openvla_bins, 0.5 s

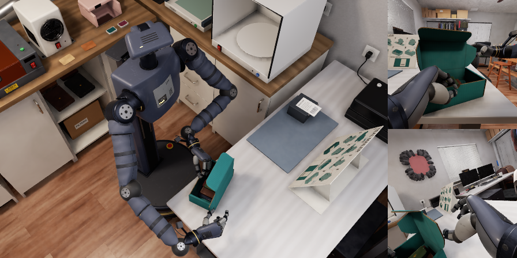R 110 357 1541, 40 -54 74, 87 -4 -50, 32, tips 15 14 124, 15 79 125, 7 44 74, -10 40 66, -21 39 60. L 31 224 1737, -6 99 9, -79 -10 60, 0, tips 15 -42 123, 21 -56 124, 3 -52 126, -13 -49 122, -27 -50 109. Base. Camera 2418, -1 -57 -82

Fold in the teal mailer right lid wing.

102 101 150 128 128 128 85 128 128 129 128 128 128 128 128 128 128 128 128 128 128 128 128 130 130 128 128 128 0 128 122 123 127 133 126 128 129 127 128 130 127 128 128 128 128 128 128
